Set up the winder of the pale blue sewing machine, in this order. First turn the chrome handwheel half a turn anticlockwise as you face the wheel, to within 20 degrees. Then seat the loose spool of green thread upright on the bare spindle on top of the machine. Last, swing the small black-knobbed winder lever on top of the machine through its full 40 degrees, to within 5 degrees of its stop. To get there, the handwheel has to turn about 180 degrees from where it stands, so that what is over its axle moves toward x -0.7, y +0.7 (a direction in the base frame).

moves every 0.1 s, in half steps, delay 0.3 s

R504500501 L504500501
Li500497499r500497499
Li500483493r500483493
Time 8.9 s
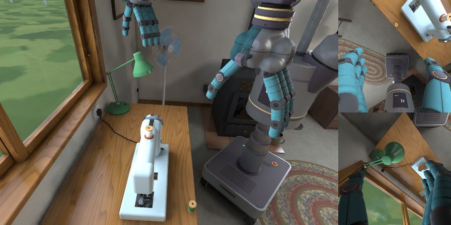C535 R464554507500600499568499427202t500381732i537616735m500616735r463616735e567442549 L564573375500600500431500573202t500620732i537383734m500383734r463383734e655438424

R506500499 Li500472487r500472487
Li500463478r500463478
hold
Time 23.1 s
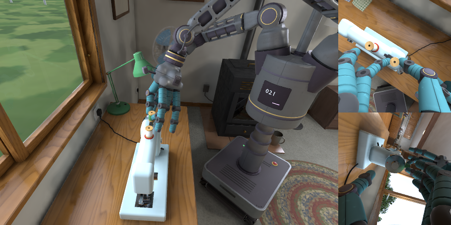C535 R490643464497500400535406499135t500417732i537580734m500581735r463580735e561572607 L489617424466591475449505586022t500527731i537375732m500477734r463375732e611476470

hold
L504502501t500492497m500513495
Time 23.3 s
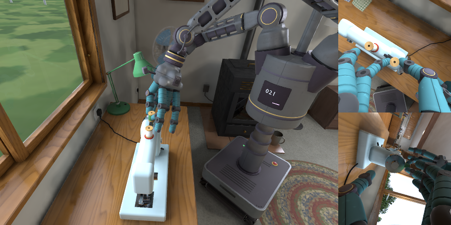C535 R490643464497500400535406499135t500417732i537580734m500581735r463580735e560572607 L489617424466590475449505586022t500527731i537375732m500476734r463375732e611477470

L504500501t500497499m500505498
Lt500501500m500499500
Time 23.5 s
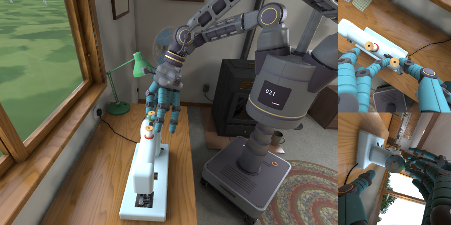C535 R490643464497500400535406499135t500417732i537580734m500581735r463580735e560572607 L489617424466590475449505586022t500527731i537375732m500476734r463375732e611477470

L504498501t500501500m500499500
Lt500502500m500499500
L504496498t500503500m500498500
L504492498t500506500i500493497m500494500r500493497
L504490498t500512500i500478488m500488500r500478488
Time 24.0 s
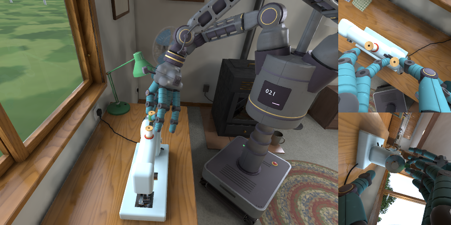C535 R490643464497500400535406499135t500417732i537580734m500581735r463580735e560572607 L489617425466591475449505586026t500528731i537375732m500474734r463375732e611476470

L504488501t500516500i500478487m500484500r500474484
L502486501502502501500t500512500i500479486r500475483
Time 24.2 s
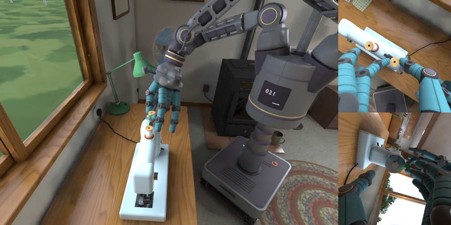C535 R490643464497500400535406499135t500417732i537580734m500581735r463580735e560572607 L489616424466590475449505586028t500530731i537375732m500473734r463375732e611476470

L490486500504510501500i500481486r500481486
L480490497508520503500
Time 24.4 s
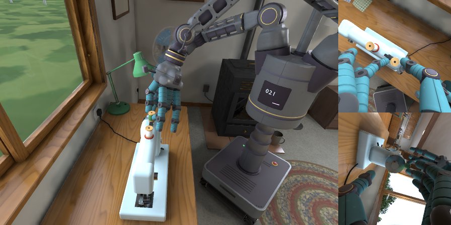C535 R490643464497500400535406499135t500417732i537580734m500581735r463580735e560572607 L489615424466590475449505586042t500536731i537362726m500466734r463362726e611476470

L470498497510524503500i500490492r500492494
L467508497512526504500i500495496
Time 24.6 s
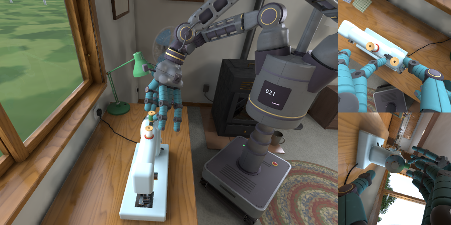C535 R490643464497500400535406499135t500417732i537580734m500581735r463580735e560572607 L489614425465590475450504586056t500543731i537353720m500459734r463350718e612475470

L472518501513530505500i500496497r500498498
L483528499515532507500
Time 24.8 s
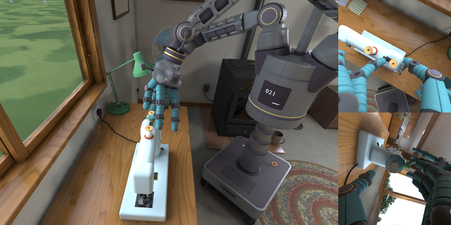C535 R490643464497500400535406499135t500417732i537580734m500581735r463580735e560572607 L487613425464591479455503589061t500546731i537342711m500457734r463340710e612474465

L498526496513526505500
L512520497511516506500r500499499
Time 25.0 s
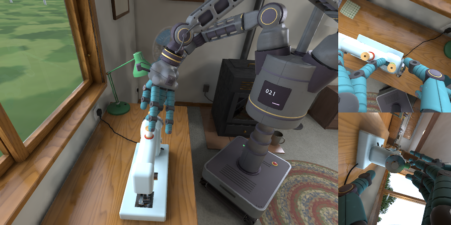C535 R490643464497500400535406499135t500417732i537580734m500581735r463580735e560572607 L483614425462591485463500593061t500546731i537338708m500457734r463336707e612477457

L520510500508508503500
L524504501
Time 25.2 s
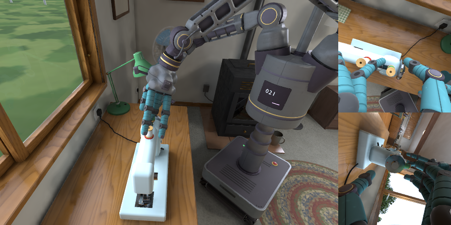C535 R490643464497500400535406499135t500417732i537580734m500581735r463580735e560572607 L480617425459591494476495597061t500546731i537335706m500456734r463337707e612480448

L526500500
L528500499502500501500
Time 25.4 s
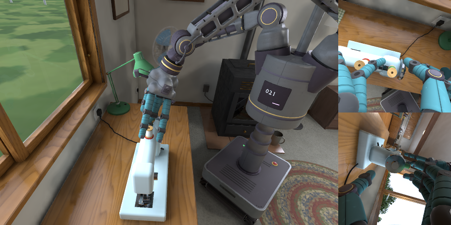C535 R490643463497500400535406499135t500417732i537580734m500581735r463580735e560572607 L481619424458591498481493598061t500546731i537335706m500456734r463336707e613481441

L528500499
L530500498m500500501
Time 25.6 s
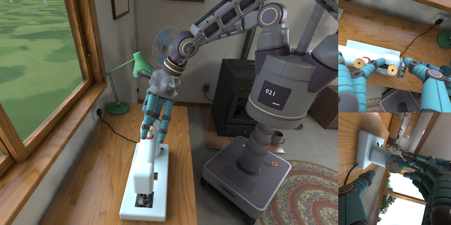C535 R490643464497500400535406499135t500417732i537580734m500581735r463580735e560572607 L483619424457590499481492598061t500546731i537336706m500456734r463336706e615480439

L528500499
L527502501
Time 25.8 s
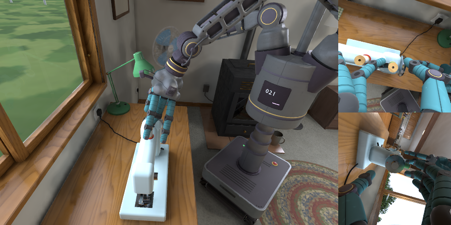C535 R490643464497500400535406499135t500417732i537580734m500581735r463580735e560572607 L486619424457590500481491598061t500546731i537336706m500457734r463336706e616478438

L520500500
L516500500
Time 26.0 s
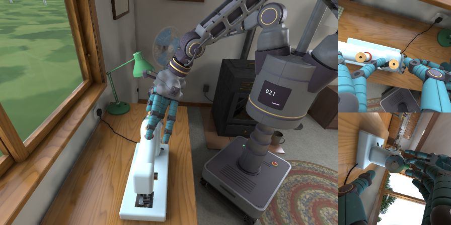C535 R490643464498500400535406499135t500417732i537580734m500581735r463580735e560572607 L487619424456590500481491598061t500546731i537336706m500456734r463336706e617476437

hold
L507500501m500500499
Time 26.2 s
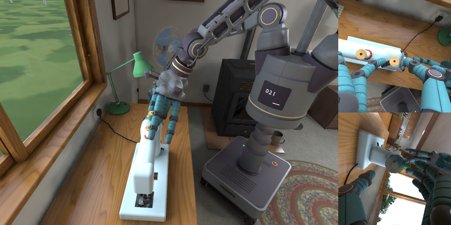C535 R490643464497500400535406499135t500417732i537580734m500581735r463580735e560572607 L490619424456590500481491598061t500546731i537336706m500456735r463336706e618474437

L504494501
L504484501
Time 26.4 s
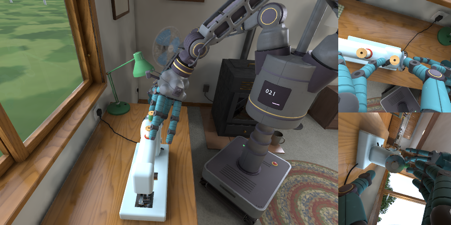C535 R490643464497500400535406499135t500417732i537580734m500581735r463580735e560572607 L491619424456590500482491598062t500546731i537336706m500456735r463336706e619473437

L504466501m500502499
L507450501
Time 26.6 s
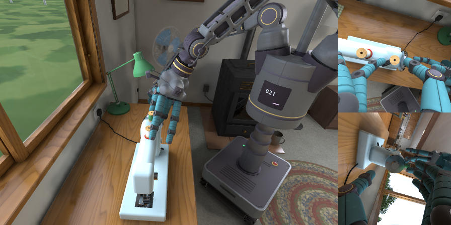C535 R490643464497500400535406499135t500417732i537580734m500581735r463580735e560572607 L491619424457590500482491598062t500546731i537336706m500455735r463336706e619473437

L513438500m500501500
L521434499
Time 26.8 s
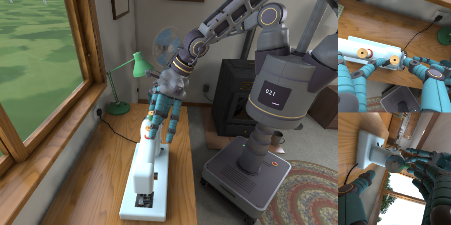C535 R490643464497500400535406499135t500417732i537580734m500581735r463580735e560572607 L491618424457590500482491598063t500546731i537336706m500455735r463336706e619472437

L531432499
L540436498
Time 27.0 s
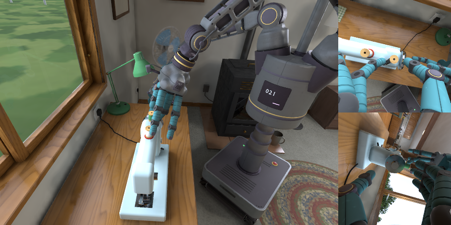C535 R490643464497500400535406499135t500417732i537580734m500581735r463580735e560572607 L491611424456590500481491598061t500546731i537336706m500456734r463336706e621469437

L541446499
L540456498
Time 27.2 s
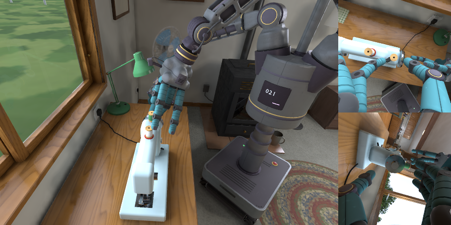C535 R490643464497500400535406499135t500417732i537580734m500581735r463580735e560572607 L493606424456590500481491598061t500546731i537336706m500456734r463336706e624464438

L531472499
L522484497
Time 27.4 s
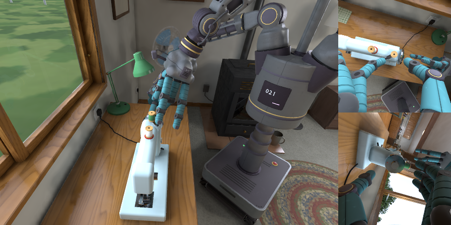C535 R490643464498500400535406499135t500417732i537580734m500581735r463580735e560573607 L497598424456590500481491598061t500546731i537336706m500456734r463336706e628458438

L514496498
hold
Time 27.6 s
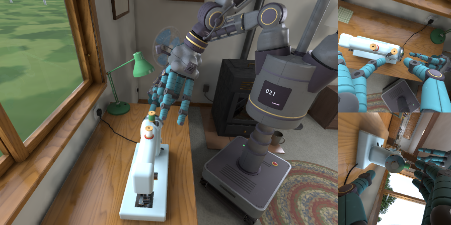C535 R490643464498500400535406499135t500417732i537580734m500581735r463580735e560573607 L500595424456590500481491598061t500546731i537336706m500456734r463336706e631453438

L503500500
hold
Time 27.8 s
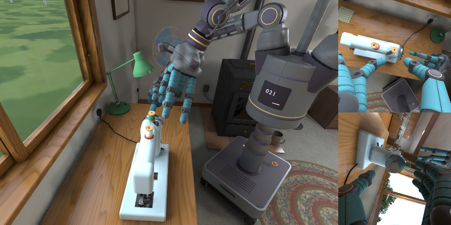C535 R490643464497500400535406499135t500417732i537580734m500581735r463580735e560573607 L503593424456590500481491598061t500546731i537336706m500456734r463336706e633451438

hold
hold
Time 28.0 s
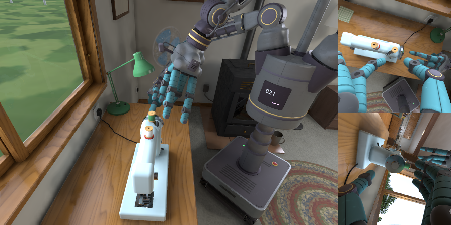C535 R490643464497500400535406499135t500417732i537580734m500581735r463580735e560573607 L503593424457590500481491598061t500546731i537336706m500456734r463336706e633451438

hold
hold
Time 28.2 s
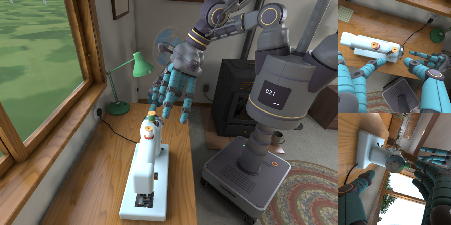C535 R490643464497500400535406499135t500417732i537580734m500581735r463580735e560572607 L502593424457590500481491598061t500546731i537336706m500456734r463336706e633451438

hold
hold
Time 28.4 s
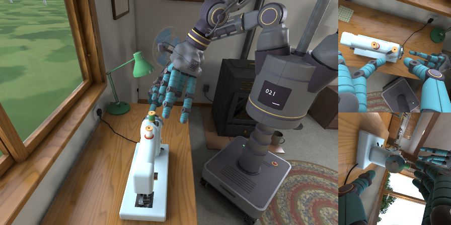C535 R490643464497500400535406499135t500417732i537580734m500581735r463580735e560572607 L502593424457590500481491598061t500546731i537336706m500456734r463336706e633451438

hold
hold
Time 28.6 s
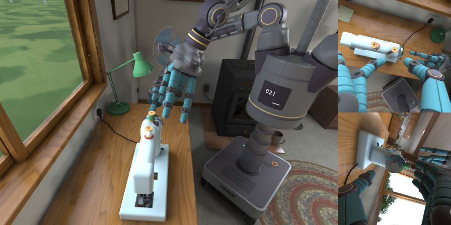C535 R490643464497500400535406499135t500417732i537580734m500581735r463580735e560572607 L502593424457590500481491598061t500546731i537336706m500456734r463336706e633451438

hold
hold
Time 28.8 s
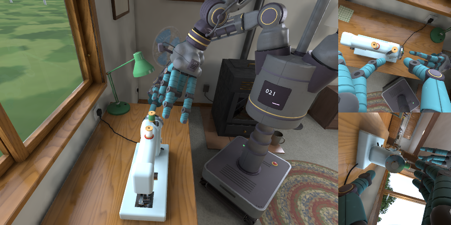C535 R490643464497500400535406499135t500417732i537580734m500581735r463580735e560572607 L502593424457590500481491598061t500546731i537336706m500456734r463336706e633451438

done
